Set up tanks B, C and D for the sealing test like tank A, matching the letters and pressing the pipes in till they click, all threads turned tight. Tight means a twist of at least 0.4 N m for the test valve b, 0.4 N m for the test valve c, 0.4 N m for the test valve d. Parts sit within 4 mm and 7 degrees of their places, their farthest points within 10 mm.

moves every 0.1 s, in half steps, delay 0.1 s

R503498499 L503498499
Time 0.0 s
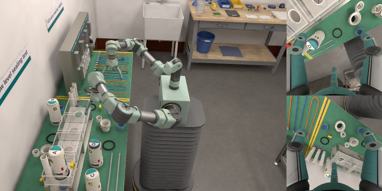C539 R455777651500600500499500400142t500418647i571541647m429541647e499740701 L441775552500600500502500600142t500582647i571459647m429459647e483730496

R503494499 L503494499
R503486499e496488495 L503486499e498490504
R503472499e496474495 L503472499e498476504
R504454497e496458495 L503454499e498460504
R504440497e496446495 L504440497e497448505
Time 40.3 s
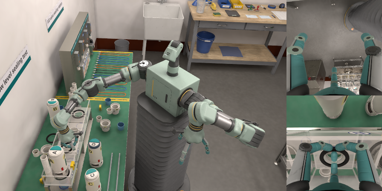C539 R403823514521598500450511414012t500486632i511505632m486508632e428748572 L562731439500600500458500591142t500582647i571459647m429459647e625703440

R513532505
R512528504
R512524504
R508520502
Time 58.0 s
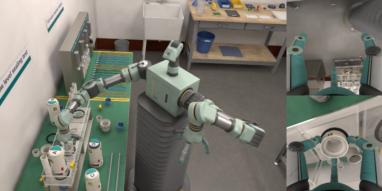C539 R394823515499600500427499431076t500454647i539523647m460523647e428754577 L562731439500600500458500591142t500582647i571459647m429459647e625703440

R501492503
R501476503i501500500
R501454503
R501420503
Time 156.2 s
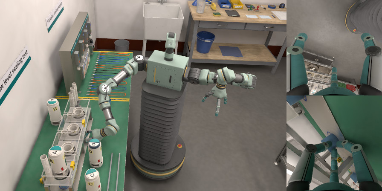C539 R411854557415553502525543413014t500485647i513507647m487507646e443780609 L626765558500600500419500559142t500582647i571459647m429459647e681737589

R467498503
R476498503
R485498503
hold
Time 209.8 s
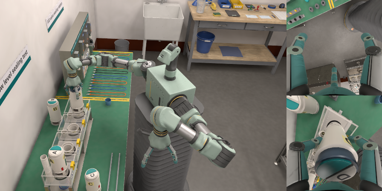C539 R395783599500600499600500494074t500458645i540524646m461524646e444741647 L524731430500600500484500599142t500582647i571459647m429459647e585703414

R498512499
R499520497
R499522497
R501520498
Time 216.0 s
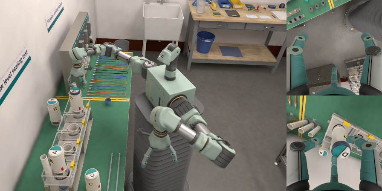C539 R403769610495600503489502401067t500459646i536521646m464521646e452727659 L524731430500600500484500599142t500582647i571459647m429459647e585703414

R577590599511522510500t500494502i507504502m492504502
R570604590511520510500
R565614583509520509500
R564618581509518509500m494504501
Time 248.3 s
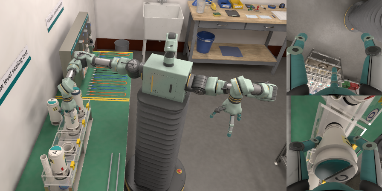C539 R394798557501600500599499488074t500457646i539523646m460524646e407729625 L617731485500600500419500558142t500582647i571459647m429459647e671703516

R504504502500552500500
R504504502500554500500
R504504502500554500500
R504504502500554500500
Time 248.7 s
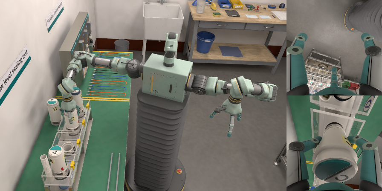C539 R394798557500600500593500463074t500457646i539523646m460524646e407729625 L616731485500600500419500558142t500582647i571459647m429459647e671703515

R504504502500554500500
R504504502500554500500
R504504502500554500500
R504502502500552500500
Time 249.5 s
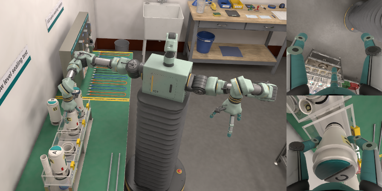C539 R395798557500600500559500420074t500457646i539523646m461524646e407729626 L616731485500600500419500558142t500582647i571459647m429459647e671703515

R504502502500554500500
R504502502500554500500
R504502502500554500500
R502502501500554500500
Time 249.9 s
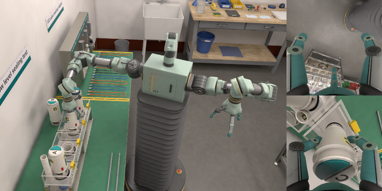C539 R395798557500600500535500406074t500457646i539523646m461524646e407729626 L616731485500600500419500558142t500582647i571459647m429459647e671703515

R502502501498556499500
R504502502498554499500
R504502502500542500500i446474467m551468468
hold
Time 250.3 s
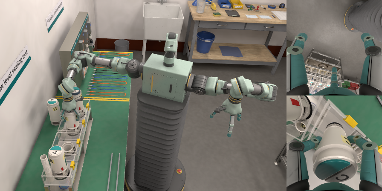C539 R395798557500600499509499400074t500457646i540521646m462526646e407729626 L616731485500600500419500558142t500582647i571459647m429459647e671703515

Ri443478467m546464468
hold
Rt500539485i442481468m544463469
hold
Ri442482468m543462469
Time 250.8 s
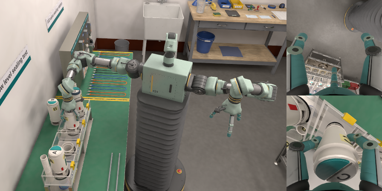C539 R394798557500600500502500400074t500457646i543519646m465528646e407729626 L616731485500600500419500558142t500582647i571459647m429459647e671703516

hold
Ri441483468m543461469
hold
Ri441484468m543460469
hold
Rt500530490i448483476m539467477
Rt500511498i482494497m514488497
Rt500499500i501500500m500501500
Rt500498500i501501500m498501500
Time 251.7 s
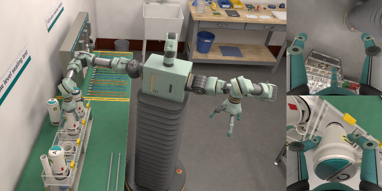C539 R394798557500600499501499400075t500456646i544519646m465528646e407729626 L616731485500600500419500558142t500582647i571459647m429459647e671703516

Rt500498500i502502500m497501500
Rt500497500i503503500m497501500
Rt500492500i505506500m492500500
Rt500492501i502505501m492500501
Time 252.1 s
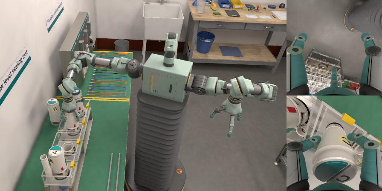C539 R395799557500600500498500400083t500452646i546521646m460530646e407729626 L616731484500600500419500558142t500582647i571459647m429459647e671703516

Rt500495501i500504501m494498501
Ri499502500m498498500
R501494503m500498500
R501478503i499501500m500498500
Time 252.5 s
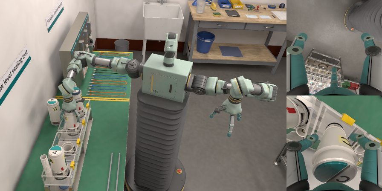C539 R395799557500600500498500400092t500446647i547526647m454528647e407729626 L616731485500600500419500558142t500582647i571459647m429459647e671703516

R501456503
R500420500
R497390501500498500500
R476380508500490500500
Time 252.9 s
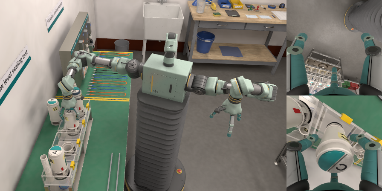C539 R395792557500600500498500400092t500446647i547527647m453527647e408728626 L616731484500600500419500558142t500582647i571459647m429459647e671703516

R450390515500480500500t500496500i503502500m497502500
R421422527500468500500
R401454534500458500500t500497500i503502500m497502500
R393484546500452500500
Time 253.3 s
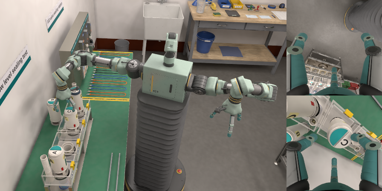C539 R387776559500600499508499400098t500442647i549528647m451528647e407727626 L617731484500600500419500558142t500582647i571459647m429459647e671703516

R395504556500448500500
R400520563500448500500
R408530569501448503500
R414540575501448503500
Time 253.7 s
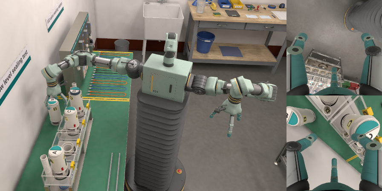C539 R371777566501600499534499406099t500442647i550529647m450529647e407727626 L616731484500600500419500558142t500582647i571459647m429459647e671703516

R422548581501446503500
R429556589499446502500
R435560595499446502500
R443564601499446502500
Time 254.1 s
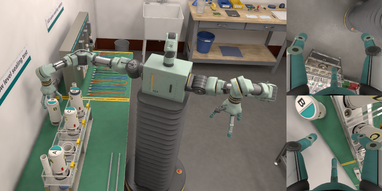C539 R358785578501600500559499419099t500442647i550529647m450529647e408727628 L616731485500600500419500558142t500582647i571459647m429459647e671703516

R451564608501448503500
R463566616501448503500e509502525 Le498496499
R472564619501448503500
R482554608499456502500
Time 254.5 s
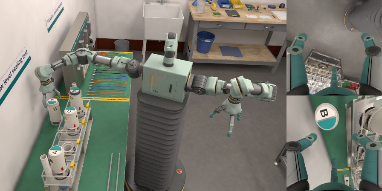C539 R350796594501600500578499438099t500442647i550529647m450529647e409726631 L616731485500600500419500558142t500582647i571459647m429459647e671703516

R492540590499464502500
R497526562500476500500
R500514538502486501500
R502506519502492501500
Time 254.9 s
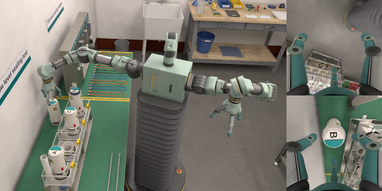C539 R348802608501600499589499454099t500442647i550529647m450529647e411726635 L616731485500600500419500558142t500582647i571459647m429459647e671703516

hold
hold
hold
hold
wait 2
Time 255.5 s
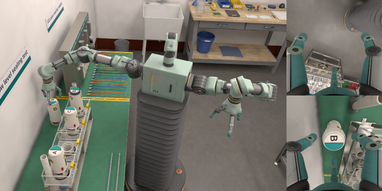C539 R348803609500600500590500456099t500442647i550529647m450529647e411726636 L616731485500600500419500558142t500582647i571459647m429459647e671703516

R502522501
R502550501
R502582501
R502598501
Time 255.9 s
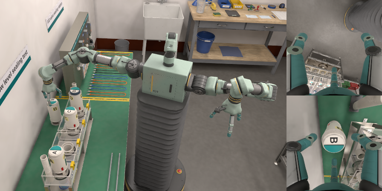C539 R348807609500600500590500456099t500442647i550529647m450529647e410726635 L616731485500600500419500558142t500582647i571459647m429459647e671703516

R501596503
R501584503
R503560504
R504536502
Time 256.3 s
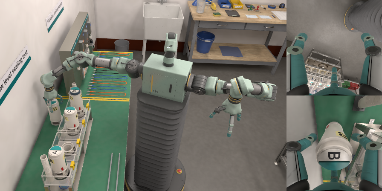C539 R348822609501600500590499456099t500442647i550529647m450529647e408731629 L616731484500600500419500558142t500582647i571459647m429459647e671703516

R504516502
hold
hold
Rt500506500i497498500m503498500
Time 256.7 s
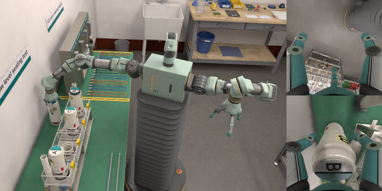C539 R348826609500600500590500456099t500442647i550529647m450529647e408734626 L616731485500600500419500558142t500582647i571459647m429459647e671703516

R502498501t500514500i490494500m510494500
Rt500512500i490494500m510494500
Ri490494500m510494500
Rt500498500i496498500m500500499
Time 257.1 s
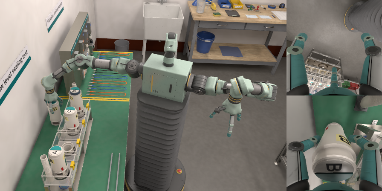C539 R348826609500600500590500456079t500453647i541523647m458524647e408734626 L616731485500600500419500558142t500582647i571459647m429459647e671703516

Rt500501500i499500500m501499500
Rt500521495i475486493m525485493
Rt500541486i454473476m548473477
Rt500551474i443467457m558467458
Rt500550475i444468458
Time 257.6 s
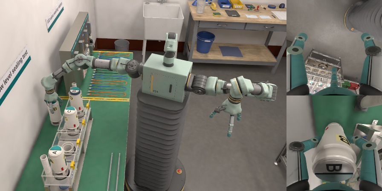C539 R348826609500600500590500456074t500455646i538522646m460524646e408734626 L616731485500600500419500558142t500582647i571459647m429459647e671703516

Rt500548476i445468459m556466460
Rt500545479i447469463m554466463
Rt500544480i448469464m553466465
Rt500543481i448470466m552467466
Rt500542482i449470467m552467468
R504492502m551468468
R504482502
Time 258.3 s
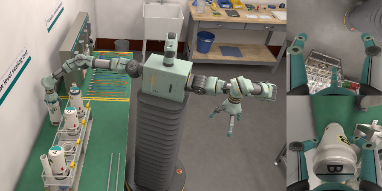C539 R348826609500600500590500456074t500457646i538523646m460525646e408734626 L616731485500600500419500558142t500582647i571459647m429459647e671703516

R504466497
R505440478
R506418454
R507404425
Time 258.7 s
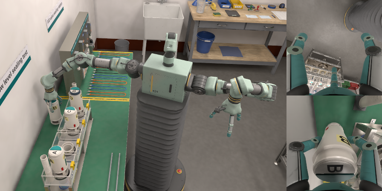C539 R348821608500600500590500456074t500457646i538523646m460525646e408732628 L616731485500600500419500558142t500582647i571459647m429459647e671703516

R508398405
R510398395
R510398390t500541483i450471468
R511398388
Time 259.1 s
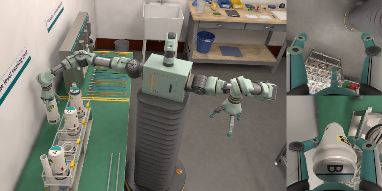C539 R349805592500600500590500456074t500457646i538523646m460525646e408729627 L616731485500600500419500558142t500582647i571459647m429459647e671703516

R511398387
R511398388
R511398387
R511398388
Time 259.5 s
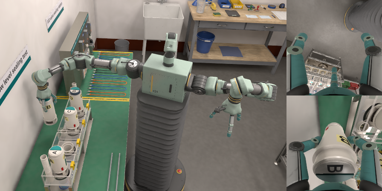C539 R351792576500600500590500456074t500457646i538523646m460525646e406730621 L616731485500600500419500558142t500582647i571459647m429459647e671703516

R512402389e484488404
R512412403e490484411
R510426420e494480420
R508450450e497484445 Le498498499
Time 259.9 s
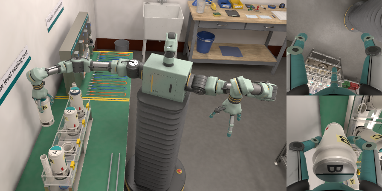C539 R352778560500600500590500456074t500457646i538523646m460525646e404729608 L616731484500600500419500558142t500582647i571459647m429459647e672703516

hold
R504486493
R503492499
hold
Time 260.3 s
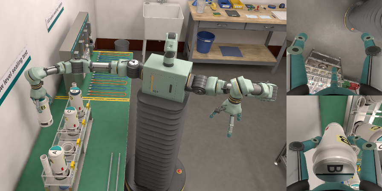C539 R352774555500600500590500456074t500457646i538523646m460525646e404727602 L616731485500600500419500558142t500582647i571459647m429459647e672703516

hold
hold
hold
B503502495
B510508482
